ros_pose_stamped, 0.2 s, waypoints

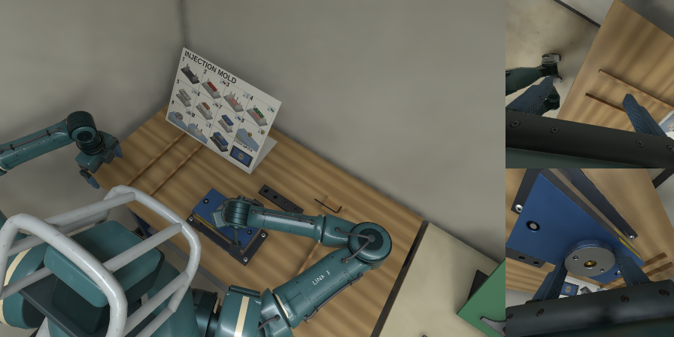R 366 -111 123, 33 21 -92, -54 84 0, 74. L 406 280 164, 0 0 -100, 99 -16 0, 110. Base. Camera -19 -206 1042, 53 5 -85, 21 -97 7
right_pose: {position: {x: 0.3656, y: -0.1114, z: 0.1231}, orientation: {x: -0.274, y: 0.940, z: 0.058, w: 0.193}}
right_gripper: {position: 0.0736}
left_pose: {position: {x: 0.4064, y: 0.2804, z: 0.1638}, orientation: {x: 0.762, y: 0.648, z: 0.003, w: 0.000}}
left_gripper: {position: 0.1100}
base: {forward: 0.0000, left: 0.0000, turn_left: 0.000}

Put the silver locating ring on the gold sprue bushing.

right_pose: {position: {x: 0.3656, y: -0.1114, z: 0.1221}, orientation: {x: -0.270, y: 0.942, z: 0.057, w: 0.193}}
right_gripper: {position: 0.0856}
left_pose: {position: {x: 0.4061, y: 0.2804, z: 0.1638}, orientation: {x: 0.762, y: 0.648, z: 0.003, w: 0.000}}
base: {forward: 0.0000, left: -0.0001, turn_left: 0.000}
